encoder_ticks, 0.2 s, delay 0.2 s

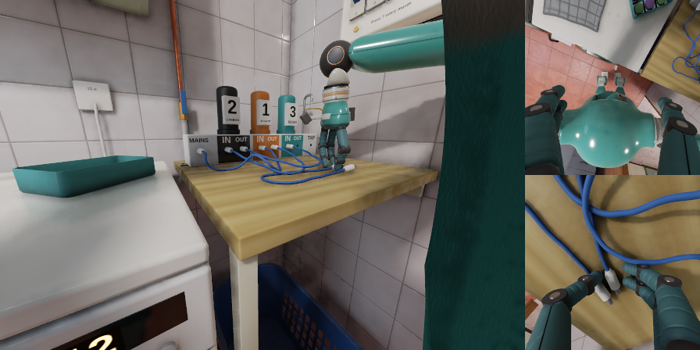R joints -42 81 69 119 93 -93 61, 272 -541 869, -5 -7 -100, 65 -76 2, 27, tips 0 -23 145, 12 22 147, -12 22 146. L joints 167 43 -71 79 -40 115 -1, 304 -5 1259, 0 0 -100, 0 -100 0, 126, tips 0 75 145, 12 -74 147, -12 -74 147. Torso joints 373. Base. Camera 150 -74 946, 58 -78 -24, -80 -60 0
1571,2964,2830,3398,3101,986,2742,27,0,-23,145,12,22,147,-12,22,146,3947,2538,1244,2944,1594,3361,2038,126,0,75,145,12,-74,147,-12,-74,147,373,0,0,2048

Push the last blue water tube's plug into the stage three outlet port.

1578,2933,2832,3428,3084,985,2544,27,0,-23,146,12,22,146,-12,22,146,3947,2537,1244,2944,1594,3361,2038,126,0,75,145,12,-74,147,-12,-74,147,373,0,0,2048
